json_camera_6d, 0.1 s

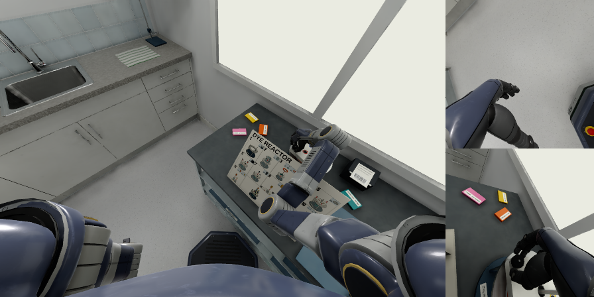R 344 -9 723, 1 57 82, 2 -82 57, 26, tips 15 26 124, 24 67 125, 6 68 125, -10 41 62, -21 39 57. L -467 603 770, 43 79 44, 71 1 -70, 96, tips 15 12 123, 21 -106 124, 4 -106 125, -13 -107 122, -28 -104 102. Base. Camera 1571, 0 -57 -82
{"right": {"position": [0.344, -0.009, 0.723], "rotation": [-1.000, -0.016, 0.020, 0.025, -0.821, 0.571], "gripper": 0.026, "thumb": [0.015, 0.026, 0.124], "index": [0.024, 0.067, 0.125], "middle": [0.006, 0.068, 0.125], "ring": [-0.010, 0.041, 0.062], "little": [-0.021, 0.039, 0.057]}, "left": {"position": [-0.467, 0.603, 0.770], "rotation": [0.560, -0.613, 0.557, 0.710, 0.009, -0.704], "gripper": 0.096, "thumb": [0.015, 0.012, 0.123], "index": [0.021, -0.106, 0.124], "middle": [0.004, -0.106, 0.125], "ring": [-0.013, -0.107, 0.122], "little": [-0.028, -0.104, 0.102]}, "base": [0.000, 0.000, 0.000]}

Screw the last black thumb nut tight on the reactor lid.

{"right": {"position": [0.345, -0.010, 0.723], "rotation": [-0.911, 0.337, -0.236, -0.411, -0.748, 0.521], "gripper": 0.027, "thumb": [0.015, 0.026, 0.124], "index": [0.024, 0.067, 0.125], "middle": [0.006, 0.067, 0.125], "ring": [-0.010, 0.041, 0.064], "little": [-0.021, 0.039, 0.058]}, "left": {"position": [-0.467, 0.603, 0.771], "rotation": [0.560, -0.612, 0.558, 0.710, 0.009, -0.704], "gripper": 0.096, "thumb": [0.015, 0.012, 0.123], "index": [0.021, -0.106, 0.124], "middle": [0.004, -0.106, 0.125], "ring": [-0.013, -0.107, 0.122], "little": [-0.028, -0.104, 0.102]}, "base": [0.000, 0.000, 0.000]}
